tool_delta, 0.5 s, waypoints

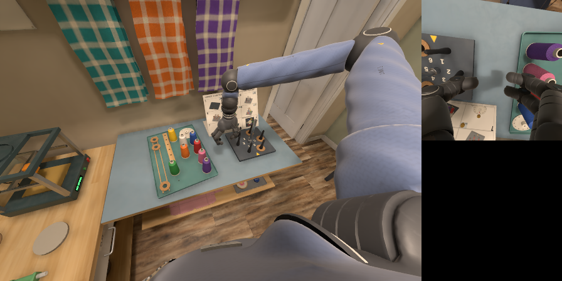R 90 614 573, 1 100 0, -93 1 -36, 50, tips 0 -37 161, 15 36 163, -15 36 163. Base. Camera 764, 0 73 68, 100 0 0

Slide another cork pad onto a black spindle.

R407673505499500551499t500501500i500500500m500500500 B500500500
